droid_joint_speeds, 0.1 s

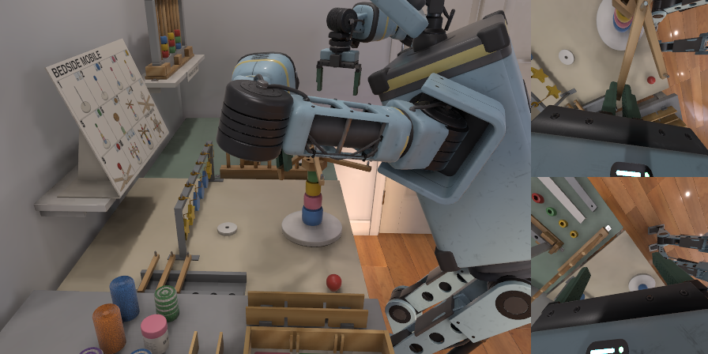R joints 148 64 -101 121 -70 97 -31, 404 -297 322, 0 0 -100, -100 3 0, 110. L joints 136 52 -99 129 -71 83 152, 371 186 258, -6 -10 -99, -97 24 4, 11. Torso joints 406. Base. Camera 6 1000 653, 41 -80 -43, -89 -45 -1

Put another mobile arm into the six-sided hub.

[0.00, 0.01, 0.00, 0.00, 0.00, 0.00, 0.00, 0.00, 0.10, -0.72, 0.25, -0.01, 0.24, 0.01, 0.27, 1.00, 0.000, 0.000, 0.000, 0.00]
